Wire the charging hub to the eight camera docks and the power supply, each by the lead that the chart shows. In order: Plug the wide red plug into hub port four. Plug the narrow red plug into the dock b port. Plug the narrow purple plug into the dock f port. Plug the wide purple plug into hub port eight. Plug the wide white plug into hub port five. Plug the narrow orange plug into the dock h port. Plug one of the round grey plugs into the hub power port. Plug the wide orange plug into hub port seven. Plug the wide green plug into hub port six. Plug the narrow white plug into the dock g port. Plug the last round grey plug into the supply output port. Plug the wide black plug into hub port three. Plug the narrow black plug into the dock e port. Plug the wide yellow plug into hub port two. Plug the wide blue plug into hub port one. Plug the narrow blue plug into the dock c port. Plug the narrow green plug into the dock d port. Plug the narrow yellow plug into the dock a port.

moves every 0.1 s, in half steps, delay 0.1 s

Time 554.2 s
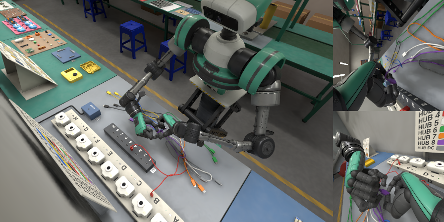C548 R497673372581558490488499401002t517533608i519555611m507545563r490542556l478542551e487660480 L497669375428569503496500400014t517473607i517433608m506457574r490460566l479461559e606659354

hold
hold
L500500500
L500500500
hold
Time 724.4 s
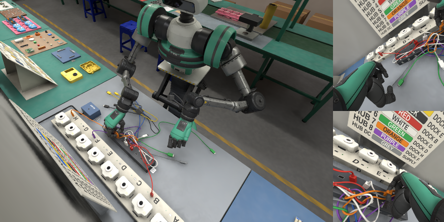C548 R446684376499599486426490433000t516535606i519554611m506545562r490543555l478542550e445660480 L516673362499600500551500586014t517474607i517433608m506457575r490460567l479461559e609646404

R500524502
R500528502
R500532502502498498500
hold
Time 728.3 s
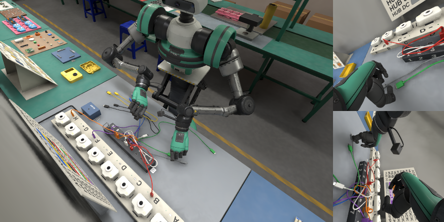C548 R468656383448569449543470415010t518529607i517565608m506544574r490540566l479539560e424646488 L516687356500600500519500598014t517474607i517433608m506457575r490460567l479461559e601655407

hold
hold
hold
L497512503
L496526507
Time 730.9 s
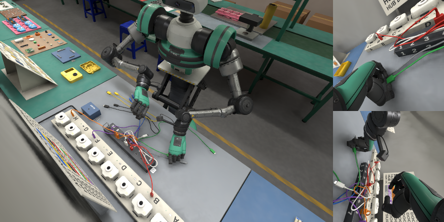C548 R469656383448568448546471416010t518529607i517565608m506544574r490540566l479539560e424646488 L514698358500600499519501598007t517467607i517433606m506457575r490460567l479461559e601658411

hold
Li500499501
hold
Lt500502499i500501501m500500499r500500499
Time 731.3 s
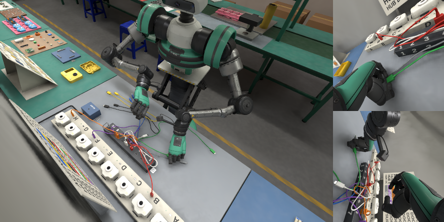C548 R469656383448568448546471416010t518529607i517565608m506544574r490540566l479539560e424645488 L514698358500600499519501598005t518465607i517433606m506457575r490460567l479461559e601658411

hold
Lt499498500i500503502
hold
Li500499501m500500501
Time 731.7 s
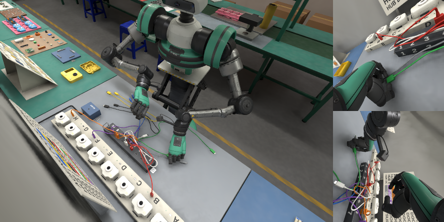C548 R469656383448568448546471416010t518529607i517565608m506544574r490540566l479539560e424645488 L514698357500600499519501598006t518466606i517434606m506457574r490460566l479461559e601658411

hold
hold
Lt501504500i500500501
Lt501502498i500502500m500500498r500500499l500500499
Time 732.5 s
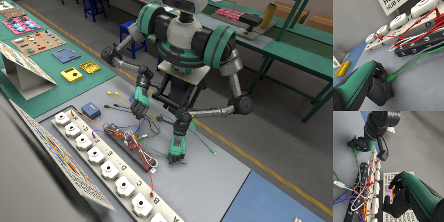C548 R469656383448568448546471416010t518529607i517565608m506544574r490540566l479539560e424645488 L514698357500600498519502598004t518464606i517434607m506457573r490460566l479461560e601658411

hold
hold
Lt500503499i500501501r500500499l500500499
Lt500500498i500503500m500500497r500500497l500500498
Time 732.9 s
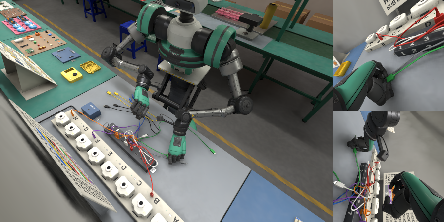C548 R469656383448568448546471416010t518529607i517565608m506544574r490540566l479539560e424646488 L514698358500600499519501598004t517464606i518433606m506457574r490460566l479461560e601658411

Lt501497497i501505499l501500497
Lt501497498m500500497r500500497
Lm500500497r500500497l501499497
Lm500500497r500500497
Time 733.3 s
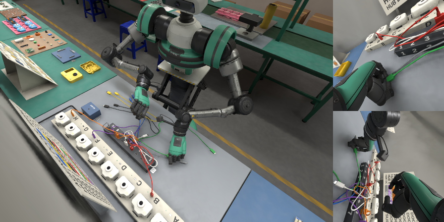C548 R469656383448568448546471416010t518529607i517565608m506544574r490540566l479539560e424646488 L515698357500600499519501598002t518463604i518434605m507457570r490460562l479460556e601658411

Lm500500497r500500497l500500498
Li500504500m500500497r500500497l500500498
Lm500500497l500500498
Lt500498500m500500497r500499497l500499498
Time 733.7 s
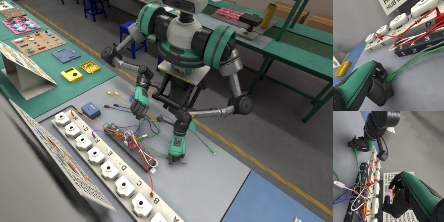C548 R469656383448568448546471416010t518529607i517565608m506544574r490540566l479539560e424645488 L514698357500600499519501598002t518463604i518434606m507456567r490460559l479460554e601658411

Lm500500497l500499498
Lt500496499i501506499m500499498
L501500504t501491495i502511496m500499500r499498500
L499492504502502500500t502487493i503515494m500499500r499498500
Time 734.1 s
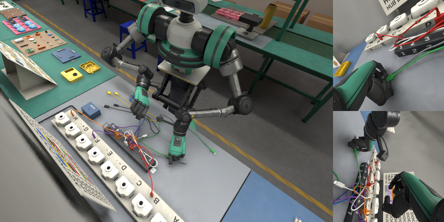C548 R469656383448568448546471416010t518529607i517565608m506544574r490540566l479539560e424645488 L514698357500600499519501598002t518462604i518434606m507456563r490459557l479459552e601658411

L499476506503506505500t502487492r499499499l500499500
L497460505506510509500t501486492i502515493r500499499
L496450507508518520500i502516492m500500499
L492450510512526529500t502485491
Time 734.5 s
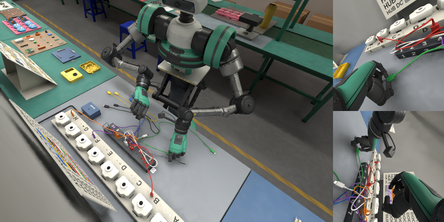C548 R469656383448568448546471416010t518529607i517565608m506544574r490540566l479539560e424646488 L514693359495600502524499597002t518462605i518435607m507455564r490457556l478458551e602656410

L490456516514532538500
L486464519516536542500
L485474521517538545500e553462511
L483480523517538545500
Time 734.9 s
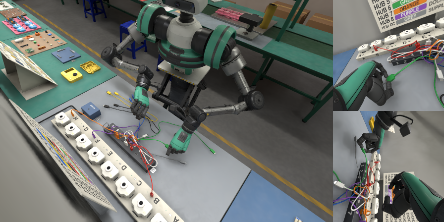C548 R469656383448568448546471416010t518529607i517565608m506544574r490540566l479539560e424645488 L510684363469593518548499588002t518462605i518436607m507455563r490457556l478458551e614649412

L482484525517536545500
L482486525517536545500
L485486521518534543500
L485486521518534541500
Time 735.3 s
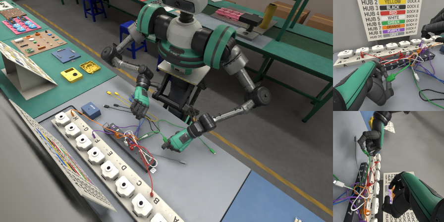C548 R469656383448568448546471416010t518529607i517565608m506544574r490540566l479539560e424645488 L507681368452581535565506576002t518462605i518436607m507455563r490457556l478458551e618645413

R504498501 L483486521518534543500
R512496501 L483484523517536545500
R535490499 L484486525517536545500
R560482498 L484484525517536545500
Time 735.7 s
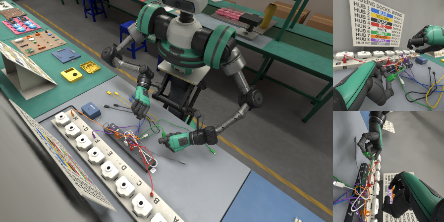C548 R470656383448568448546471416010t518529607i517565608m506544574r490540566l479539560e425646487 L503677373443560556578518560002t518462605i518436607m507455563r490457556l478458551e614652416

R588476498500498500500 L482486525517536545500
R603474497e556512428 L482484525517536545500
R599486497e559510435 L485486523516534542500
R580502497e553510452 L485488521512532537500
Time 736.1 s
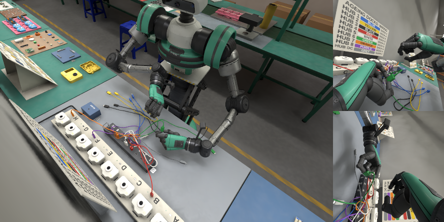C548 R490652383449568448547471417010t518529607i517565608m506544574r490540566l479539560e436649473 L499673379445532577582539542002t518462605i518436607m507455563r490457556l478458551e596663416

R554520497e538512475 L488490516511524527500
R531532496 L491494512506516518500
R517532497 L497496505504508509500
R509522498
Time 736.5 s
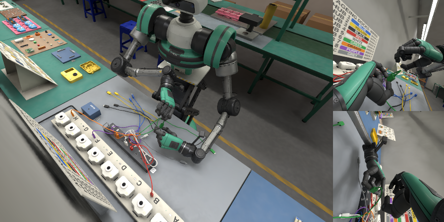C548 R498657382449568448547471416010t518529607i517565608m506544574r490540566l479539560e442651470 L498671382452520585580550534002t518462605i518436607m507455563r490457556l478458551e588665415

R504512499
hold
hold
hold
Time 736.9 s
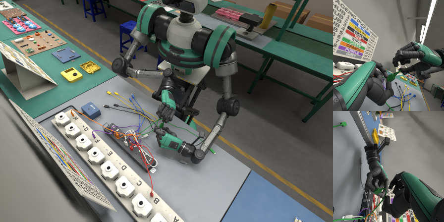C548 R499658382449568448547471416010t518529607i517565608m506544574r490540566l479539560e442652471 L498671382452520585580549534002t518462605i518436607m507455563r490457556l478458551e588665414

R501506496503504503500
R504514493507508508500
R506524489510514510500
R509528488510514512500
R506528489508510510500
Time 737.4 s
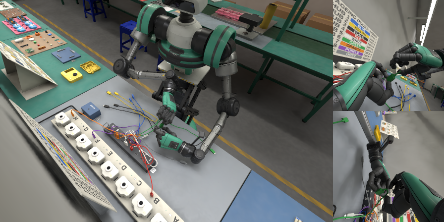C548 R499661381443568453543476413010t518529607i517565608m506544574r490540566l479539560e446652468 L498671382452520585580549534002t518462605i518436607m507455563r490457556l478458551e588665414

R502522492503506505500
R497518495
R498514498500500500500t500499499
hold
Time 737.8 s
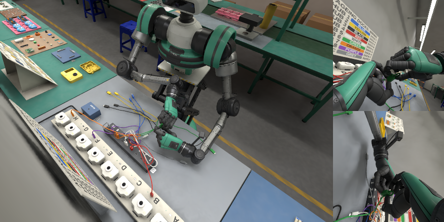C548 R499666379438567459539481410010t517529607i517565608m506544574r490540566l479539560e450653466 L498671382452520585580549534002t518462605i518436607m507455563r490457556l478458551e588665414

hold
hold
Rt500504501i500495500
hold
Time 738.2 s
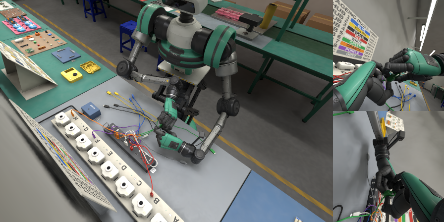C548 R499667379438567459540481410011t517528606i518565608m506544574r490540566l479539560e449653466 L498671382452520585580549534002t518462605i518436607m507455563r490457556l478458551e588665414

Rt500504500i500495500
Rt501503500i501495500
Ri501495500
Rt501503500i501495500
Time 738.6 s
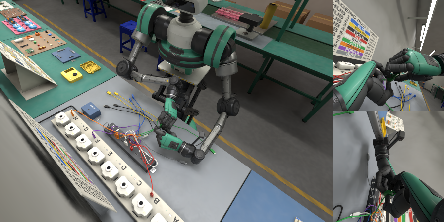C548 R499667379438567459540481410004t517532607i518558608m506544574r490540566l479539560e449653466 L498671382452520585580549534002t518462605i518436607m507455563r490457556l478458551e588665414

Rt500504500i500495500
Rt500505500i499500500
R500500500t500503498i500496498l500500499
Rt501510494i502490494m500500497r500500497l500500498
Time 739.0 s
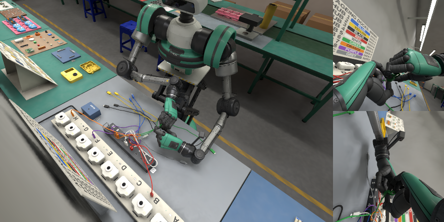C548 R499667379438567459540481410002t518533608i518556609m506544574r490540566l479539560e449653466 L498671382452520585580549534002t518462605i518436607m507455563r490457556l478458551e588665414

Rt502518489i504483489l500500497
Rt502523486i505479485m500500497r500500497
Ri505479484m500500497r500500497l501500498
Rm500500497r500500497l501501498
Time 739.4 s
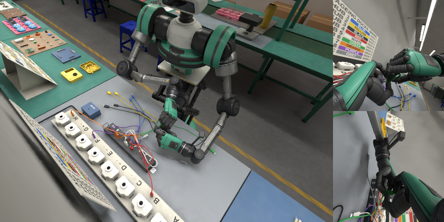C548 R499667379438567459540481410000t521535606i519555609m507544572r490540563l479539557e449653466 L498671382452520585580549533001t517462605i518435607m507455563r490457556l478458551e588665414

Rm500500497r500500497l501501498
Ri505478483m500500497r500500497l500500498
Rm500500497l500500498
Rm500500497r500501497l500500498 Lt502489494i502513494
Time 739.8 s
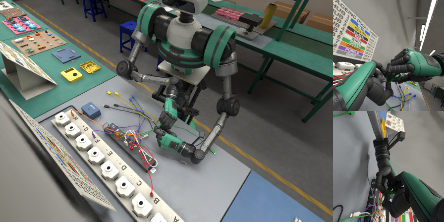C548 R499667379438567459540482410000t521536606i519555609m507544569r490540559l479540554e449653466 L498671382452520585580549533001t517462605i518435607m507455563r490457556l478458551e588665414

Rm500500497l500501498 Lt501496498i501505498
Rm500500497 Lt500502501i501500500
Rm500500497r499501499l500501499 Lt500503501i500499500
Rm500500497l500501499 Lt500503502i500499500
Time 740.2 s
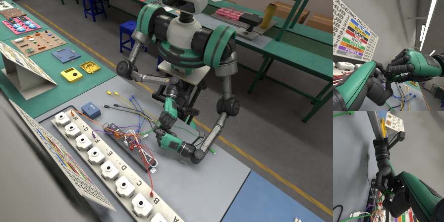C548 R499667379438567459540481410000t520536606i519555609m507545566r490541557l478541552e449653466 L498671382452520585580549534002t517462605i518434608m507455563r490457556l478458551e588665414

Rt500521486r500501499 Lt500503500i499498499
Lt500503500
Li500499500
Li500499500
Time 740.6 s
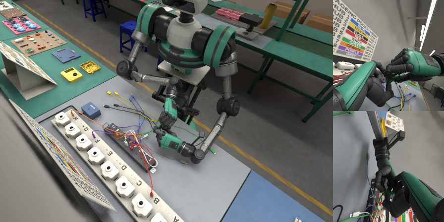C548 R499667379438567459540481410000t520537606i519555610m507545564r490542556l478542551e449653466 L498671382452520585580549534008t517466605i517431607m507455563r490457556l478458551e588665414

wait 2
Li500501500
hold
Ri505477482r499501500 L500500500
L501500494
L507502479
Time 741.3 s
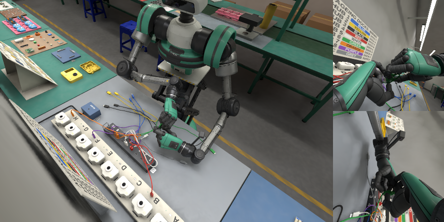C548 R499667379438567459540481410000t520537606i519555610m507545563r490542556l478542551e449653466 L498671382452520585580549534008t517466605i517431607m507455563r490457556l478458551e588665414

L510506461
L515508450t500503500m500500502r500501501l500501501
L513508450t500505500i500501500m500501506r500500503l500500503
L509506465t500505501r500501504l500501504
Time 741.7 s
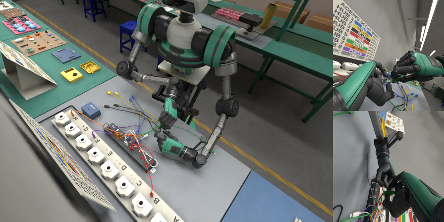C548 R499667379438567459540481410000t520536606i519555610m507545563r489543556l478542551e449653466 L500672376452520585580549534009t517467605i517431607m507455563r490457557l478458552e585663410

Lt500504501m500500506r500501503l501503504
Lm500500506r500503504l501502504
Lt500502500r500502504l501501503
Lr500501504
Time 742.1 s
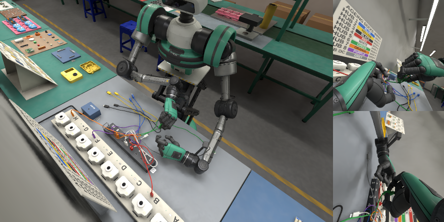C548 R499667379438567459540481410000t520536606i519555610m507545563r489543556l478542551e449653466 L501673371452520585580549533013t517472606i517432607m507456571r490459562l478461557e583662407

R496500499500504498500 L505498497499498496500t500499500i500501500r500500503l500500502
R486500497499508494500 L512494490496494491500t501495499i501504499r500500501l500500501
R471498494501518488500 L527490479492486482500t500498500i500502500r500500501
R453498490500530482500 L542484468485478472500t500498499i500502499
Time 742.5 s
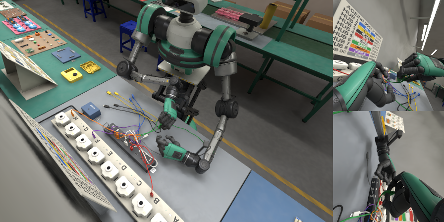C548 R498667379438568460537481409000t520536606i519555610m507545563r489543556l478542551e450653466 L502673370451522584581547534012t517472606i517433607m507456574r490460566l478461559e585661408

R437498487499540475500e503504503 L552480460481470463500t501493497i501507497m500500498r500499498l501500498
R428498485498544473500e503502503 L554480458479466457500t500501500i500501500m500500501r500499500l501500500
R424496484498548471500e506502499 L547484463477464454500t500497499i500504499m500500499r500500499l500500499
R424498484500548471500 L537490469477464454500t499504502i499497502m500500501r500500501l500500501
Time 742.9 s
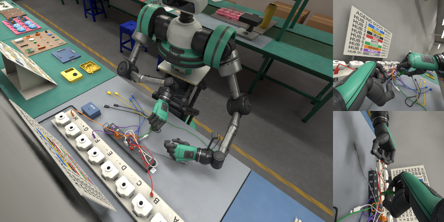C548 R485667376443579477506476403000t520536606i519555610m507545563r489543556l478542551e450654467 L512670361444548568583530547006t518468605i518438606m507456573r490459565l479461559e605653409

R424500484500548469500 L529496478477466454500t500503502l500500501
R424498484500548469500 L525498481479466455500
R426498484498546471500 L522500482479466455500i500499501
R430496485498544473500 L522500484479466457500e554412487
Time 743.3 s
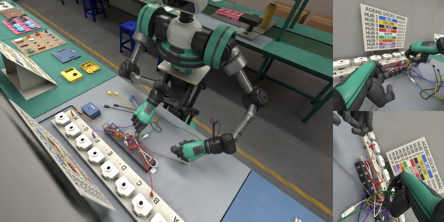C548 R470667373457590494469479407000t520536606i519555610m507545563r489543556l478542551e453654466 L519671355450573546576513563010t517471607i518436607m507456574r490460566l479461559e620641410

R432502485499544475500 L521500486478468459500
R435510486499542475500 L521500486478466459500
R444526486499536477500 L522502484479466457500
R455542490500530482500 L522502482477464454500
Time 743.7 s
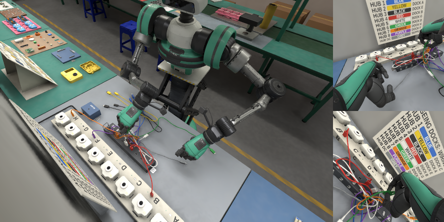C548 R459668371471596503443485419000t520536606i519555610m507545563r489543556l478542551e454653464 L523672352464589527565504576010t517471607i518435608m507456574r490460566l479461559e625627407

R469550493501522488500 L523502480477464454500
R480550496500514492500 L522500482478466459500
R490538498499508496500 L519500486483472466500
R498526500 L514500491489480475500
